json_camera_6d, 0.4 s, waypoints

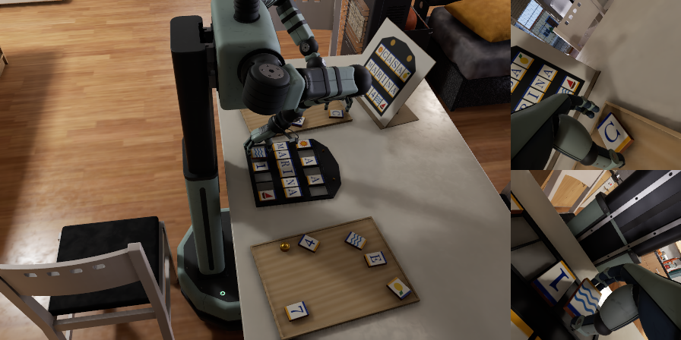R 11 -65 1610, -9 62 78, -99 6 -16, 51, tips 13 7 105, 20 71 106, 5 71 105, -8 36 47. L 313 -239 1771, -1 69 72, -100 -5 3, 67, tips 13 0 105, 20 -79 105, 5 -79 105, -8 -34 56. Base. Camera 1170, 0 -69 -73
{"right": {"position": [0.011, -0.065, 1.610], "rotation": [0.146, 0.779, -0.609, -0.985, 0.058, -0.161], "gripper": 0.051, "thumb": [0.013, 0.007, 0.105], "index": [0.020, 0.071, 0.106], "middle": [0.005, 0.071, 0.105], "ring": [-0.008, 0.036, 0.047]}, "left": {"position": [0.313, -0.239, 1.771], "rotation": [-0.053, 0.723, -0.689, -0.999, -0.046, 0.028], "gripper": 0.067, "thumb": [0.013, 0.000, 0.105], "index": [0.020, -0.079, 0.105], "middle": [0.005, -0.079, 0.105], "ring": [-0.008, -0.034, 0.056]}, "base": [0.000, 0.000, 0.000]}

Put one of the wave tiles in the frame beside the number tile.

{"right": {"position": [0.011, -0.063, 1.609], "rotation": [0.145, 0.781, -0.607, -0.985, 0.059, -0.161], "gripper": 0.036, "thumb": [0.014, 0.022, 0.104], "index": [0.019, 0.063, 0.105], "middle": [0.005, 0.064, 0.104], "ring": [-0.008, 0.036, 0.047]}, "left": {"position": [0.314, -0.239, 1.770], "rotation": [-0.053, 0.724, -0.688, -0.999, -0.046, 0.028], "gripper": 0.067, "thumb": [0.013, 0.001, 0.105], "index": [0.020, -0.079, 0.105], "middle": [0.005, -0.079, 0.105], "ring": [-0.008, -0.034, 0.056]}, "base": [0.000, 0.000, 0.000]}
